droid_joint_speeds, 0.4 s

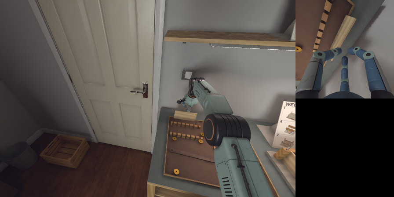R joints -7 62 34 -3 62 8, 761 88 994, 29 0 -96, 96 0 29, 19, tips 0 -18 147, 15 9 146, -15 9 146. Torso joints 307. Base. Camera 55 229 1574, 78 18 -60, 22 -98 0

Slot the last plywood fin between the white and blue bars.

[0.00, 0.02, 0.05, 0.00, -0.07, 0.01, 0.86, 0.000, 0.000, 0.000, 0.000, 0.000, 0.000, 0.000, 0.000, 0.000, 0.000, 0.000, 0.000, 0.000]
